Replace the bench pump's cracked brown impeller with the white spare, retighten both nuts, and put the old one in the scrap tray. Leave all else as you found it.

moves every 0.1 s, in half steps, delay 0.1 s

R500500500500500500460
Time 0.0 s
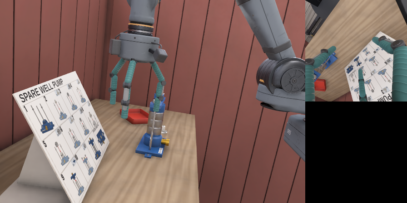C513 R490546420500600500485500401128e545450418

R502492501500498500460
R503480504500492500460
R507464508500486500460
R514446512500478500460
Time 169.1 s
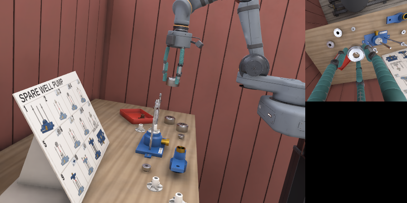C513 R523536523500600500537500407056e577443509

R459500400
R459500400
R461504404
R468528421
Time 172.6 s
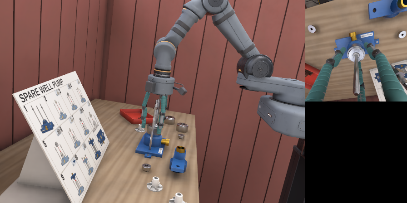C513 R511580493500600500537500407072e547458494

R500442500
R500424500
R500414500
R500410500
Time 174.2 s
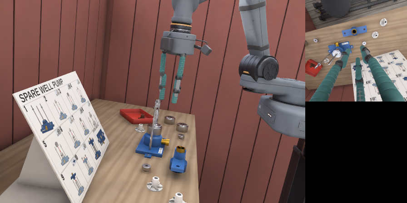C513 R519541449500600501537500407040e569446469

R520524398
R520532398
R519540402
R519550406
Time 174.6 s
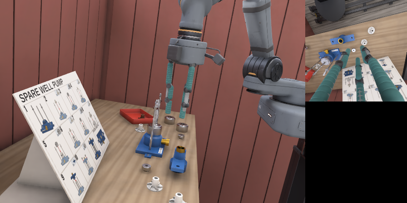C513 R523547426501600501537500407040e567450454

R517560414
R514572424
R510584440
R508594454
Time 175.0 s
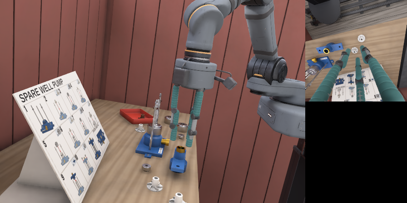C513 R527562408501600501537501407040e563458440

R502592474
R501586489
R498564499
R499540502
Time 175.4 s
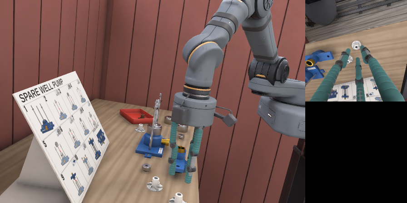C513 R528581403501600501537500407040e558468432

R499516502
R499504502
hold
hold
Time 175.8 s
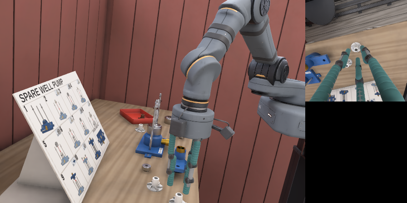C513 R528585403500600500537500407040e557469431

R500520500
R503540499
R503542499
R500532500
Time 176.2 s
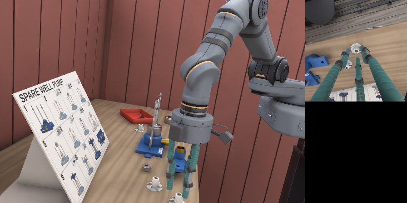C513 R528591403501600500537500407040e555473429

R500518500
hold
hold
R500500500500500500473
